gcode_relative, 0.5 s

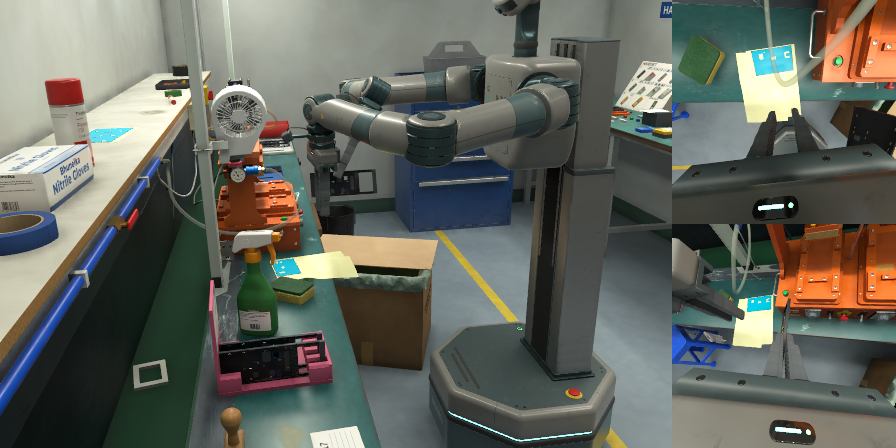R 588 9 198, 48 27 -83, 1 -95 -31, 5. L 649 167 150, 2 -6 -100, 15 -99 7, 29. Base. Camera 780 1656 632, -10 -94 -33, -99 12 -3

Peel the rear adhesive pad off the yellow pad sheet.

T1 G91 G1 X-6.2 Y97.3 Z-23.2 A-16.0 B0.0 C2.3 S0.0
T2 G91 G1 X67.5 Y7.9 Z-64.9 A1.3 B0.1 C0.2 S31.8
